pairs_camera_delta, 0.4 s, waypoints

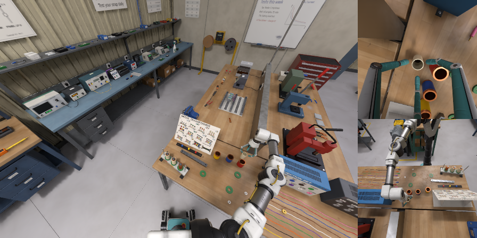R 633 314 1118, 1 68 73, -63 57 -53, 56, tips 0 -34 199, 29 17 199, -30 17 199. Base. Camera 1137, -1 -68 -73

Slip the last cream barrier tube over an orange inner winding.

position x=+1 y=+33 z=+36 grip=+1 thumb thumb_x=+0 thumb_y=+0 thumb_z=+0 index index_x=+0 index_y=+0 index_z=+0 middle middle_x=+0 middle_y=+0 middle_z=+0 | base forward=+0 left=+0 turn_left=+0.0
